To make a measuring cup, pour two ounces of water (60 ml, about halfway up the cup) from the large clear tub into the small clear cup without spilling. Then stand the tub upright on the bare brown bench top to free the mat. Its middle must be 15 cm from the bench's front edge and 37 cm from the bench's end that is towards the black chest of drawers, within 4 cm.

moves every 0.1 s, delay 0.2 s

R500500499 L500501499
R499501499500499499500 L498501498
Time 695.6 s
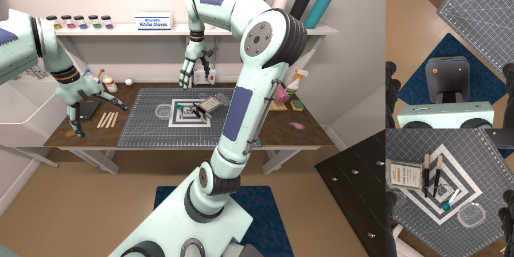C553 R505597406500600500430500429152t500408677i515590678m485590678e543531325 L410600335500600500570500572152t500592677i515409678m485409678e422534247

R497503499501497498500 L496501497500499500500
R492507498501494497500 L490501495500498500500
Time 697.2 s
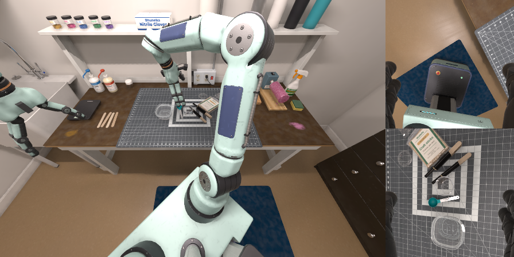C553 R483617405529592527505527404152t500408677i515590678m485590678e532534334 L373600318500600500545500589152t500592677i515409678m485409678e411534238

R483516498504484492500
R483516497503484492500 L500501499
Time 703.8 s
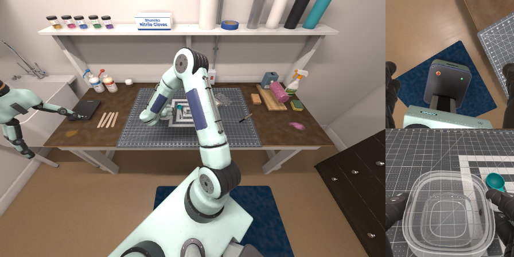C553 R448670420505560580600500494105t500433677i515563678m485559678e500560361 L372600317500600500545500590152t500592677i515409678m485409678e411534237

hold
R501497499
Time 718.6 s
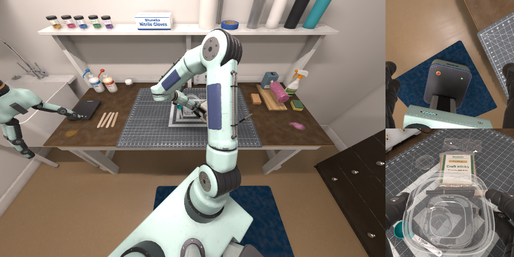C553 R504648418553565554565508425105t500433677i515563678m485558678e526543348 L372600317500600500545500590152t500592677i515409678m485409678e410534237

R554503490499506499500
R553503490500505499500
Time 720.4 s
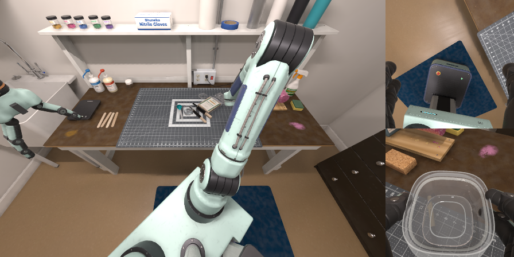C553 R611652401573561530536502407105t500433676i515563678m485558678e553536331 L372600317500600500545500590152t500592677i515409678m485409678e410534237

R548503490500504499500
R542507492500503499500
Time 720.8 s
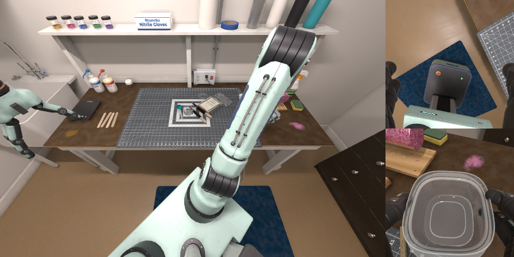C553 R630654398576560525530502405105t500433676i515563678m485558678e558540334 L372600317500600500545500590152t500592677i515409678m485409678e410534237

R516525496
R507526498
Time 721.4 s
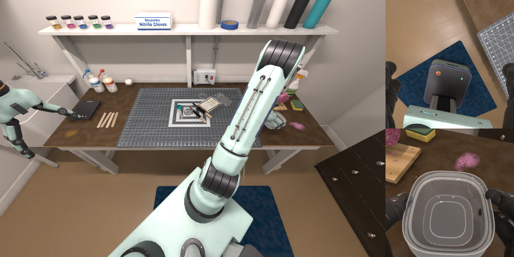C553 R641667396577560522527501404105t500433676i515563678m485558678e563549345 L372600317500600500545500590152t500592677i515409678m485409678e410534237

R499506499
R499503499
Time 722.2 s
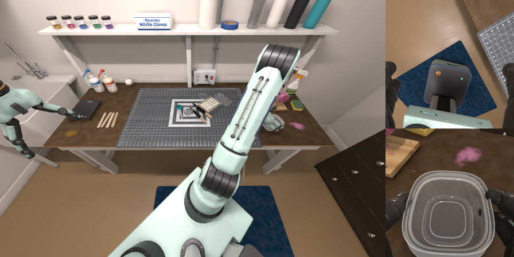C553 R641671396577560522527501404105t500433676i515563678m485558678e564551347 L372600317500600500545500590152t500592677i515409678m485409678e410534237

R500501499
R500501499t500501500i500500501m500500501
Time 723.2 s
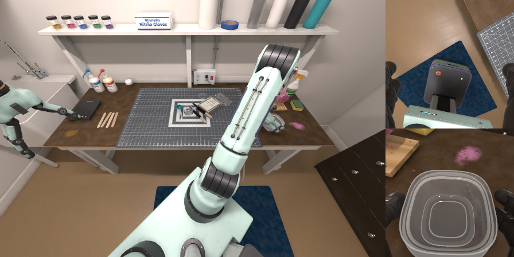C553 R641671396577560522527501404132t500422676i515577678m485576678e564551347 L372600317500600500544500590152t500592677i515409678m485409678e410534237

Rt500499500i500501500m500501500
R497497499t500495500i500505500m500505500
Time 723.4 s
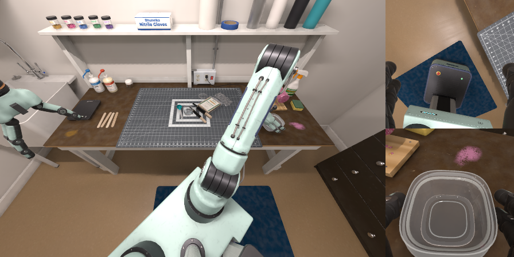C553 R641671396577560522527501404131t500423677i515576678m485576678e564551347 L372600317500600500544500590152t500592677i515409678m485409678e410534237

R495493498t500492500i500508500m500508500
R490487496t500490500i500510500m500510500
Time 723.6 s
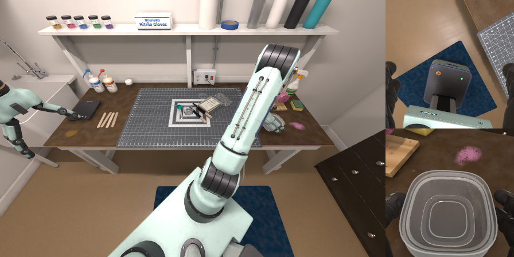C553 R640671396577560522527501404132t500422677i515576678m485576678e563551346 L372600317500600500544500590152t500592677i515409678m485409678e410534237

R486482494t500491500i500509500m500508500
R481474494t500493500i500506500m500507500
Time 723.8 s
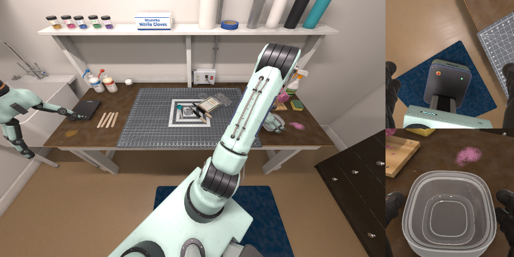C553 R639669395577560523527501404144t500416677i515582678m485582678e562549344 L372600317500600500545500590152t500592677i515409678m485409678e410534237

R476469493t500497500
R474465492
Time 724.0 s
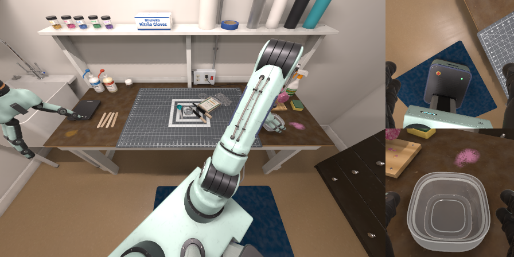C553 R636665394577560523527501404152t500410677i515589678m485588678e560544340 L372600317500600500544500590152t500592677i515409678m485409678e410534237

R474464491
R476468492
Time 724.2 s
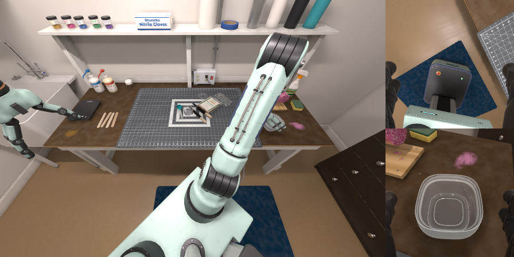C553 R630657393577560523528501404152t500408677i515590678m485591678e557539333 L372600317500600500545500590152t500592677i515409678m485409678e410534237

R480474494
R486482496
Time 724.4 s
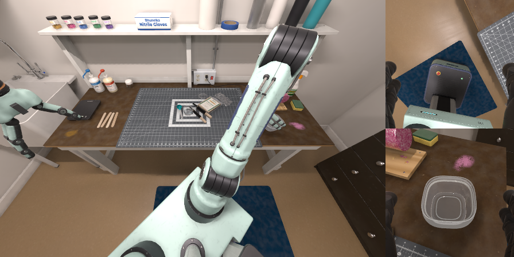C553 R625650391577560523528501404152t500408677i515590678m485591678e554534326 L372600317500600500545500590152t500592677i515409678m485409678e410534237

R492490497
R497496498
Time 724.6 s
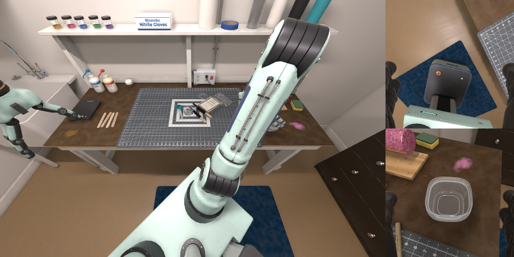C553 R621644390577560523528501404152t500408677i515590678m485591678e553532322 L372600317500600500544500590152t500592677i515409678m485409678e410534237

hold
R500500500
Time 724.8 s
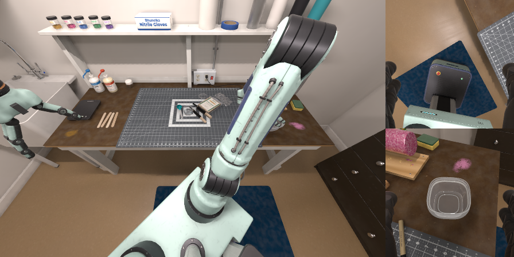C553 R619642390577560523527501404152t500408677i515590678m485591678e553531321 L372600317500600500545500590152t500592677i515409678m485409678e410534237

hold
hold
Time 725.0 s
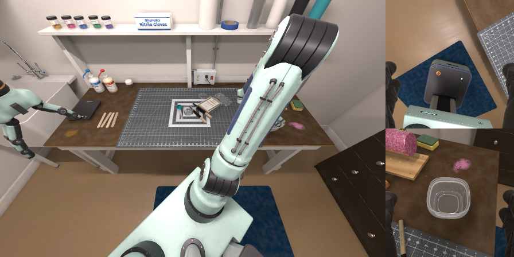C553 R619642390577560522527501404152t500408677i515590678m485591678e553531321 L372600317500600500545500590152t500592677i515409678m485409678e410534237

hold
hold
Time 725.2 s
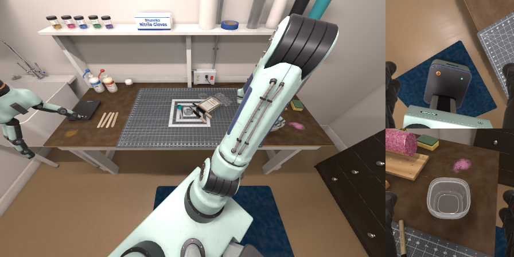C553 R619642390577560522527501404152t500408677i515590678m485591678e553531321 L372600317500600500545500590152t500592677i515409678m485409678e410534237

hold
hold
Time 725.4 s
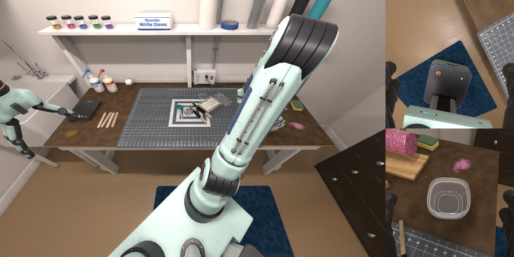C553 R619642390577560522527501404152t500408677i515590678m485591678e553531321 L372600317500600500545500590152t500592677i515409678m485409678e410534237

hold
hold
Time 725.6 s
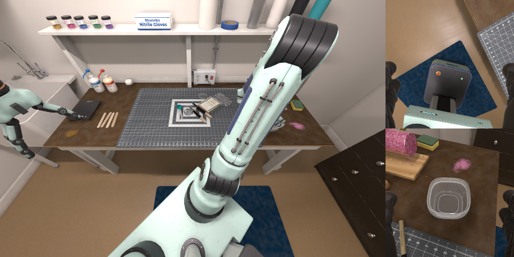C553 R619642390577560522527501404152t500408677i515590678m485591678e553531321 L372600317500600500545500590152t500592677i515409678m485409678e410534237

hold
hold
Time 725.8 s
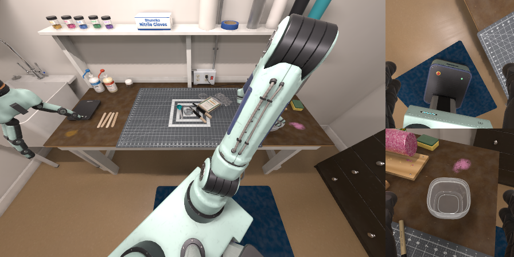C553 R619642390577560522527501404152t500408677i515590678m485591678e553531321 L372600317500600500545500590152t500592677i515409678m485409678e410534237

hold
hold
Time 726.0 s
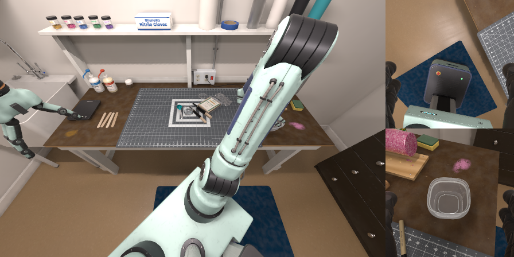C553 R619642390577560522527501404152t500408677i515590678m485591678e553531321 L372600317500600500544500590152t500592677i515409678m485409678e410534237

hold
hold
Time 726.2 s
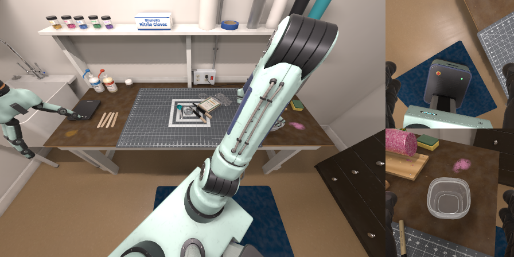C553 R619642390577560522527501404152t500408677i515590678m485591678e553531321 L372600317500600500545500590152t500592677i515409678m485409678e410534237

hold
hold
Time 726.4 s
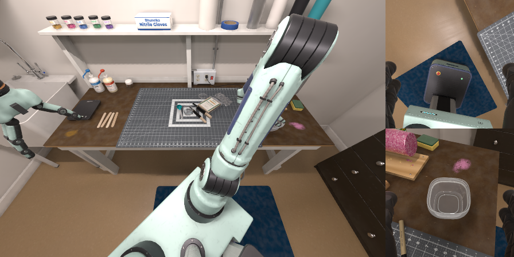C553 R619642390577560522527501404152t500408677i515590678m485591678e553531321 L372600317500600500545500590152t500592677i515409678m485409678e410534237

done
